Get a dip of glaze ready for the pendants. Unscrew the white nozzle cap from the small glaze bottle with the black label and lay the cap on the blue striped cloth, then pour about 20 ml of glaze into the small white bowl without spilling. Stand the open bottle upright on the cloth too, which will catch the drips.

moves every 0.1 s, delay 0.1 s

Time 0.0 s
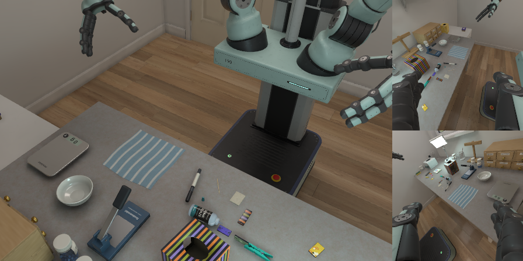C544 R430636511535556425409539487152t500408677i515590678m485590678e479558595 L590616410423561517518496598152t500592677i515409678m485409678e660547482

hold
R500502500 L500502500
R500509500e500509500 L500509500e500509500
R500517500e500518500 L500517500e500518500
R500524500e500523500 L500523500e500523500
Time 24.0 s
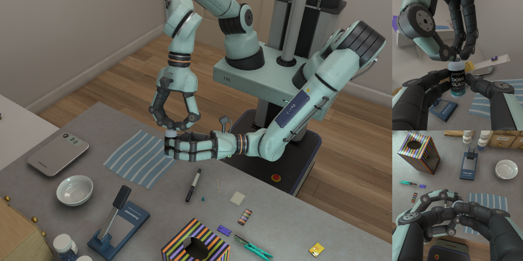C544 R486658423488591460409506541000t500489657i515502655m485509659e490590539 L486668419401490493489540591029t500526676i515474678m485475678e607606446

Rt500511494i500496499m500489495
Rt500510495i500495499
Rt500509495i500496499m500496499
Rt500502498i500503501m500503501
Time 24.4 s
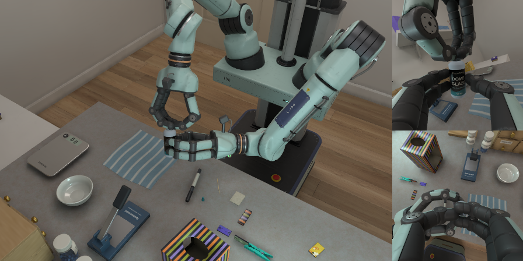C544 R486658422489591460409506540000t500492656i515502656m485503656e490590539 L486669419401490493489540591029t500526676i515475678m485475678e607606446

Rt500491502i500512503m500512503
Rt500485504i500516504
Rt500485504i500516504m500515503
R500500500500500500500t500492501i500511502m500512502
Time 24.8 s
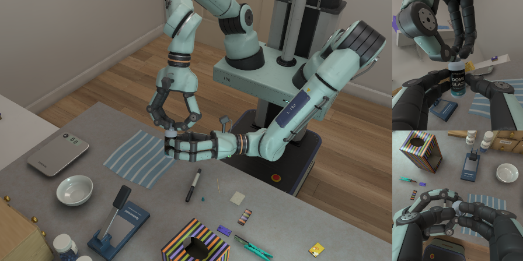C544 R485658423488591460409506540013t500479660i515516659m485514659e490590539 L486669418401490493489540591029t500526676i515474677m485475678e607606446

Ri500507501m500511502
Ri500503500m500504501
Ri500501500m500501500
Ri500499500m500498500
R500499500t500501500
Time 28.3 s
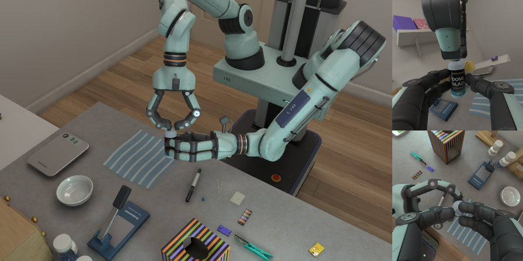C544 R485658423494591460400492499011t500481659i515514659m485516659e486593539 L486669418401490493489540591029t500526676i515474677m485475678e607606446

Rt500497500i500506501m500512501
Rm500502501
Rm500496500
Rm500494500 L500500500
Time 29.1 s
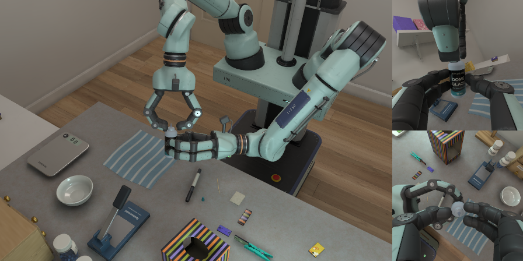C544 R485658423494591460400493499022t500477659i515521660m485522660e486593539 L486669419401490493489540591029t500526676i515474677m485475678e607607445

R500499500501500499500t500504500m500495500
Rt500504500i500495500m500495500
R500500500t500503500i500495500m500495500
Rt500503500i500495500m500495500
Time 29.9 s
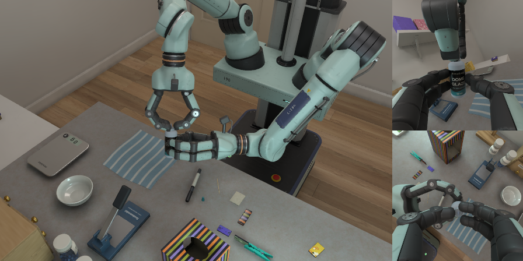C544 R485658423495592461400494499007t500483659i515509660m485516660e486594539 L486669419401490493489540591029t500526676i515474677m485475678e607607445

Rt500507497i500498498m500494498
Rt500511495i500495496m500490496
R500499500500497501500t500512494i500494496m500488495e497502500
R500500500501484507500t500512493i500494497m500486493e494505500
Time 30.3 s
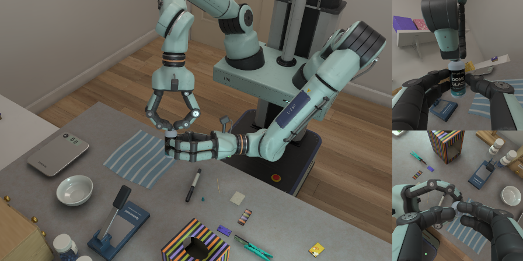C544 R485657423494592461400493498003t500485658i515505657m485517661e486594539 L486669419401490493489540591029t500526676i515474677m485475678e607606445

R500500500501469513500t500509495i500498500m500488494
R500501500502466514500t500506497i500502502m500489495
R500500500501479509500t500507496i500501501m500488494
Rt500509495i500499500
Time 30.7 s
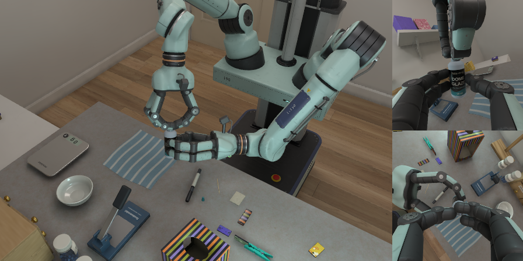C544 R485658423495592461410478461000t500487658i515503657m485515661e484595539 L486669418401490492489540591029t500526676i515474677m485475678e607606445

Rt500510494i500497499m500488494
Rt500511493i500497498m500487493
Rt500508496m500491496
Rt500502499i500501500m500498499
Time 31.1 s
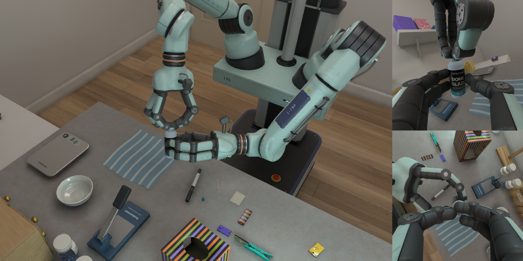C544 R485658423495592461412477459000t500487658i515501656m485515661e484595539 L486669418401490492489540591029t500526676i515474677m485475678e607606445

Rt500499500i500502501m500501500
hold
Rt500498500i500502501m500502500
Ri500503500m500502500
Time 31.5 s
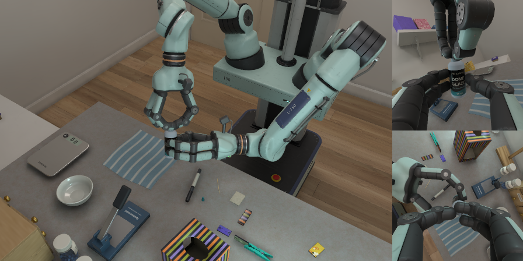C544 R485658423495592461412477459001t500486658i515503656m485515661e484595539 L486669418401490492489540591029t500526676i515474677m485475678e607606445

Rt500496499i500505500m500505499
Rt500492499i500512501m500508499
Rt500491500i500515503
Rt500495501m500503500
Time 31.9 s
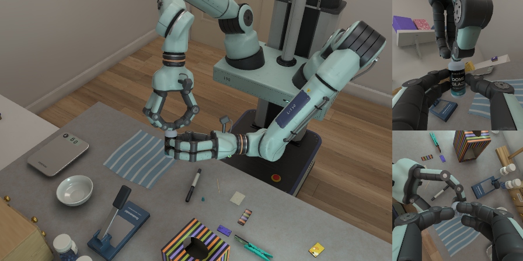C544 R485657423495592461412477459014t500479658i515511657m485521660e484595539 L486669419401490493489540591029t500526676i515474677m485475678e607606445

Rt500499501i500507502m500499500
Ri500504501
Rt500501500
hold
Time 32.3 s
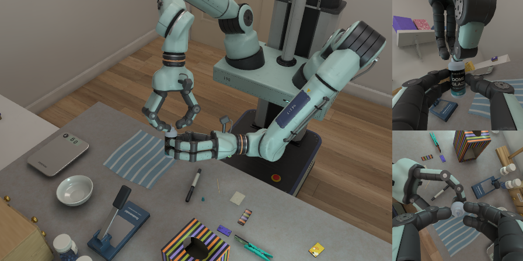C544 R485657423495592461412477459022t500477659i515521660m485522660e484595539 L486669419401490493489540591029t500526676i515474677m485475678e607606445

hold
Rt500501500
Rt500504500i500496500m500496500
Rt500505500m500495500
Ri500496500m500495500
Rt500504500i500496500m500495500
Rt500503500i500496500m500495500
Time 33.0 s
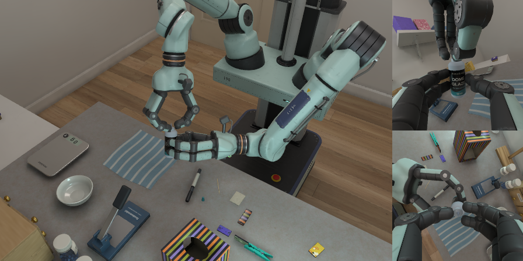C544 R485657423495592461412477459014t500481659i515518660m485517660e484595539 L486669419401490493489540591029t500526676i515474677m485475678e607606445

Rt500503500i500496500m500495500
Rt500499500i500496501m500500499
Ri500496500m500500499
Ri500495500
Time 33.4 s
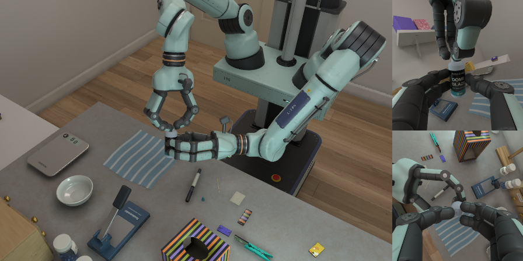C544 R485657423495592461412477459009t500483659i515513660m485515661e484595539 L486669419401490493489540591029t500526676i515474677m485475678e607606445

Ri500495500
Rt500502499i500500499m500499500
Rt500508496i500497497m500495497
Rt500512493i500494495m500490495
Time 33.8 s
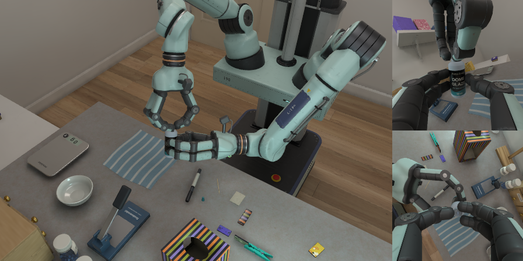C544 R485657423495592461412477459007t500483659i515509659m485515660e484595539 L486669419401490493489540591029t500526676i515474677m485475678e607606445

Rt500514492i500492495m500488494
Rt500509494i500496498m500490495
Rt500511494i500497500m500487494
Rt500512493i500498500m500485493
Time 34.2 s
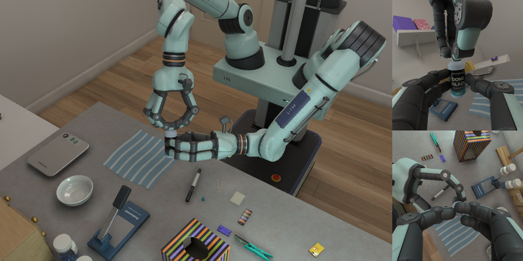C544 R485657423494592461412477459002t500485659i515502655m485517661e484595539 L486669418401490493489540591029t500526676i515474677m485475678e607606445

Rt500513492i500497499m500485492
hold
Rt500514491i500497499m500482491
hold
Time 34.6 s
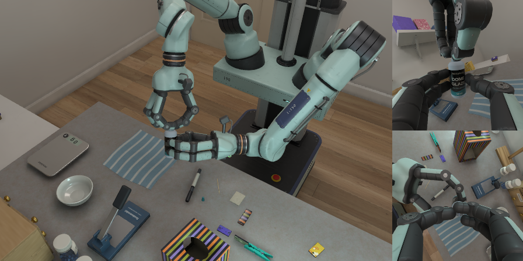C544 R485657423494592461412477459001t500485659i515500655m485517661e484595539 L486669418401490493489540591029t500526676i515474677m485475678e607606445

hold
hold
Rt500510494m500487494
Rt500502499i500499500m500497499
Rt500499500i500501500m500501500
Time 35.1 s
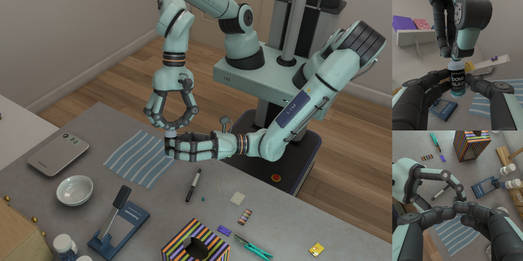C544 R485657423494592461412477459000t500486659i515500655m485517661e484595539 L486669418401490493489540591029t500526676i515474677m485475678e607606445

hold
Rt500499500i500502500m500502500
Rt500498500i500502500m500502500
Rt500496500i500504500m500504500
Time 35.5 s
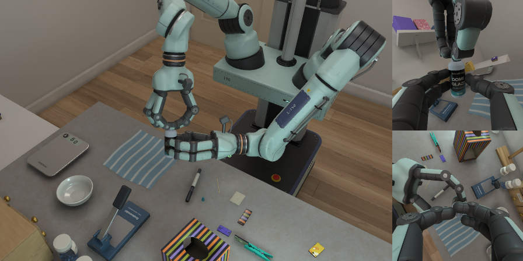C544 R485657423495592461412477459002t500484659i515501655m485518661e484595539 L486669419401490493489540591029t500526676i515474677m485475678e607606445

Rt500493499i500512502m500506499
Ri500516503
Rt500497500i500514504m500502499
Ri500509503m500499500
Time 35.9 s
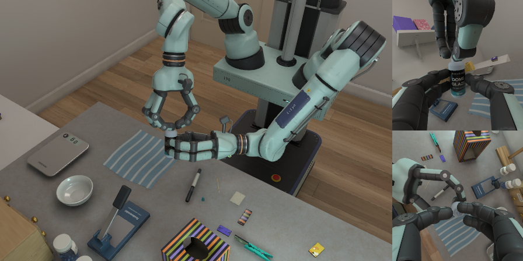C544 R485658423495592461412477459018t500478658i515514657m485524661e484595539 L486669419401490493489540591029t500526676i515474677m485475678e607606445

Rm500498500
Rm500497500
hold
hold
Rt500503500i500498501m500498500
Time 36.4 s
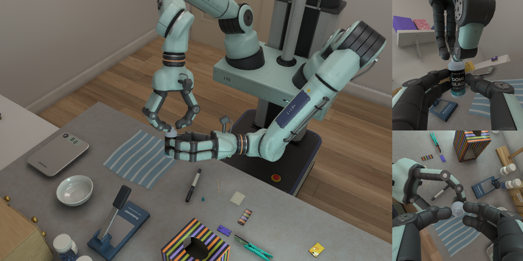C544 R485657423495592461412477459020t500478659i515520660m485521660e484595539 L486669419401490493489540591029t500526676i515474677m485475678e607606445

R500500501t500505500i500495501m500495500
Rt500505500i500495500m500495500
R500500501t500504500i500494500m500495500
Rt500504500i500494500m500495500
Ri500495500m500495500
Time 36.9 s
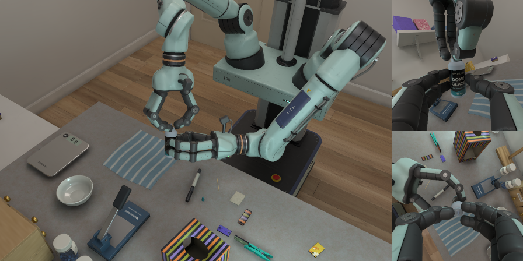C544 R485658423495592461412477459009t500483659i515514660m485515660e484595539 L486669419401490493489540591029t500526676i515474677m485475678e607606445

Rt500499500i500494500m500499500
Rt500502498i500498499m500497498
Rt500508494i500495496m500493495
Rt500510493i500495495m500491495
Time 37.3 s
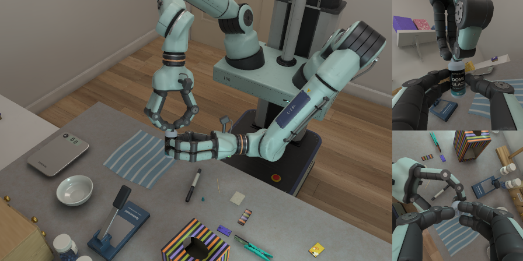C544 R485658423495592461412477459005t500484659i515509660m485514661e484595539 L486669419401490493489540591029t500526676i515474677m485475678e607606445

R500500500t500508495i500497497m500492496
Ri500498499
Rt500505497m500493497
Rt500502499m500498499
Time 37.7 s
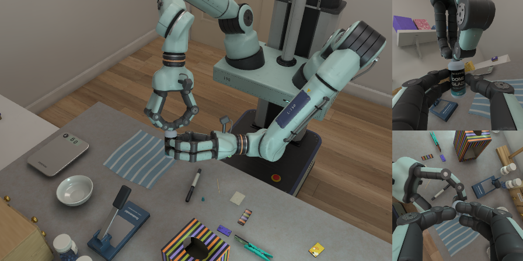C544 R485658423495592461412477459001t500486658i515505656m485514660e484595539 L486669418401490493489540591029t500526676i515474677m485475678e607606445

Rt500499500i500501500m500501500
Ri500502500
Rt500499500m500502500
Rt500499500i500502500m500502500
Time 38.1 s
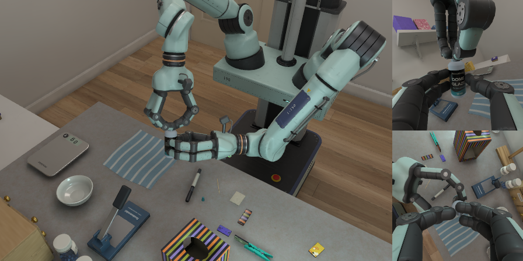C544 R485658423495592461412477459003t500484658i515506656m485515660e484595539 L486669419401490493489540591029t500526676i515474677m485475678e607606445

Rt500497500i500504501m500504500
Rt500492501i500510502m500506500
Rt500493500i500512502
Rt500497500i500510502m500502500
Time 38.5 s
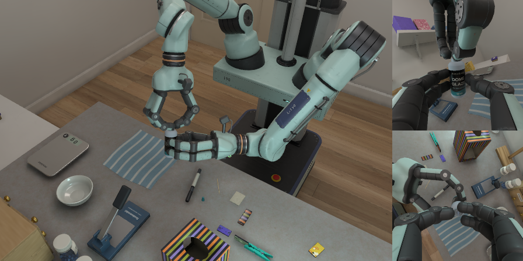C544 R485658423495592461412477459010t500481658i515510657m485518660e484595539 L486669419401490493489540591029t500526676i515474677m485475678e607606445

hold
Ri500503501
hold
hold
hold
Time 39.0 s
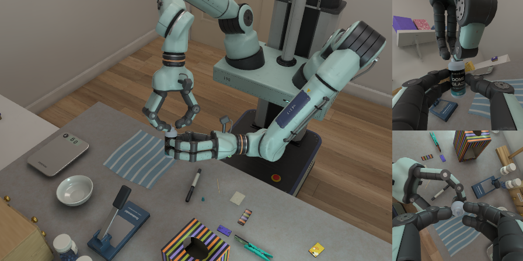C544 R485658423495592461412477459020t500478658i515520660m485520660e484595539 L486669419401490493489540591029t500526676i515474677m485475678e607606445

Rt500504501i500497501m500496500
R500500501t500505501i500496501m500494500
Rt500505500i500495500
Rt500504500i500495500m500494500
Rt500503500i500495500m500494500
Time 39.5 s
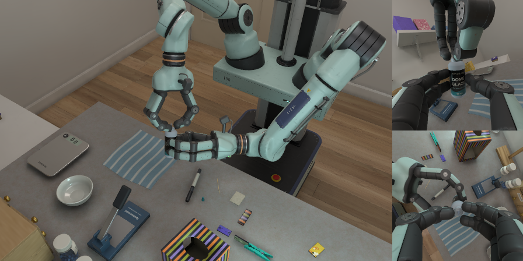C544 R485658423495592461412477459010t500483659i515516660m485515661e484595539 L486669419401490493489540591029t500526676i515474677m485475678e607606445

Rt500503500i500495500m500494500
Rt500499500i500495500m500500499
Rt500499499i500494499
R500500500500500501500t500503497i500497498m500496497
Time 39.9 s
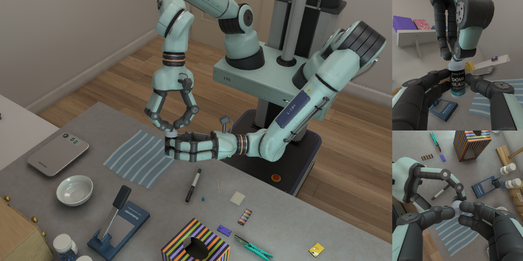C544 R485658423495592461412477459006t500483659i515511661m485513661e484595539 L486669419401490493489540591029t500526676i515475677m485475678e607606445

Rt500509496i500496497m500492497
Rt500511494i500494495m500490496
Rt500512494i500492495m500489495
R500500500500501499500
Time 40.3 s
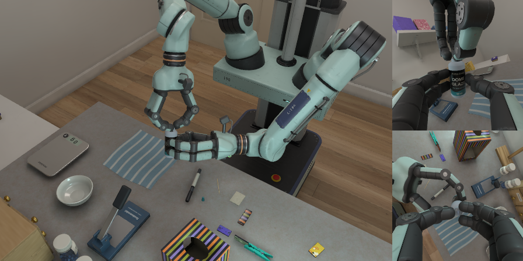C544 R485658423494592461412476459006t500484659i515511661m485513661e484595539 L486669419401490493489540591029t500526676i515475677m485475678e607606445

R500500500499505498500
R500500500499509496500
Rt500512493m500488494 Lt500479492m500519493
Rt500513492i500490494m500487493
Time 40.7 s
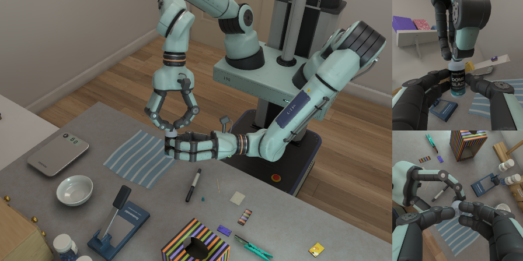C544 R485658423494592461408480466006t500484659i515511661m485513661e484594539 L486669419401490493490540591029t500526676i515474677m485474678e607606445

R500500500500501500500t500514491i500490493m500485492
Rt500515490i500489493
hold
R499500500500501499500m500485491
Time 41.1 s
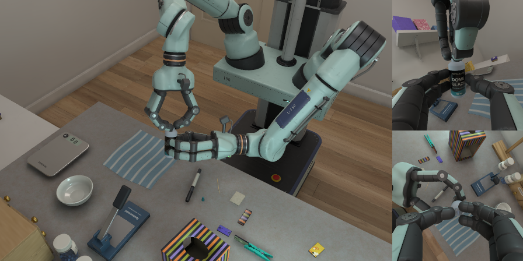C544 R485658423494592461408480467006t500484659i515511661m485513661e485594539 L486669419401490493490540591029t500526676i515474677m485475678e607606445

R500500500499505498500
R500501500499509496500
hold
R500500500500503499500
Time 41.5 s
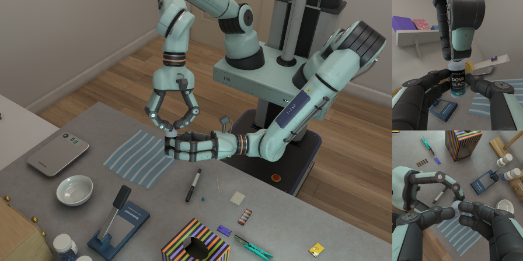C544 R485658423494592461405483475005t500484659i515510660m485513661e485594539 L486669419401490493490540591029t500526676i515475677m485475678e607606445

hold
hold
R500500500499502499500e497503501
R500500500499504498500i500491494m500484490
